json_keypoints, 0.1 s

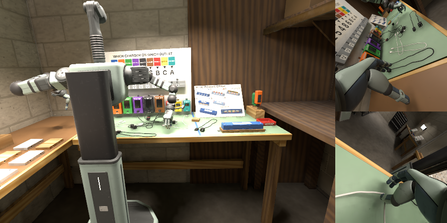R 213 -360 43, -1 0 -100, -93 37 1, 28, tips 13 19 104, 20 59 105, 5 59 105, -8 34 55. L 333 381 174, 0 -1 -100, -43 90 -1, 81, tips 13 10 103, 18 -89 104, 3 -90 105, -11 -90 102. Base. Camera -905 -416 447, 97 6 -25, 4 -100 -5
{"right": {"points": [214.0, -360.7, 162.5, 235.6, -369.2, 42.4, 191.3, -351.6, 42.7], "thumb": [13.0, 19.0, 104.5], "index": [20.1, 59.4, 105.2], "middle": [5.3, 59.1, 105.3], "ring": [-8.3, 33.5, 55.5]}, "left": {"points": [332.9, 382.5, 293.5, 311.9, 427.0, 173.0, 354.8, 336.0, 174.0], "thumb": [12.6, 10.3, 103.3], "index": [17.7, -89.0, 104.3], "middle": [3.4, -89.5, 105.3], "ring": [-10.6, -90.1, 102.1]}, "base": [0.0, 0.0, 0.000]}

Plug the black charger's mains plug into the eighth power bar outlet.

{"right": {"points": [214.0, -361.0, 173.6, 233.9, -368.8, 53.5, 192.9, -352.5, 53.7], "thumb": [13.0, 20.5, 104.4], "index": [20.3, 58.1, 105.1], "middle": [4.9, 57.9, 105.1], "ring": [-8.3, 33.4, 55.1]}, "left": {"points": [333.0, 382.6, 293.5, 312.0, 426.9, 173.0, 354.9, 335.9, 174.0]}, "base": [0.1, 0.1, 0.000]}
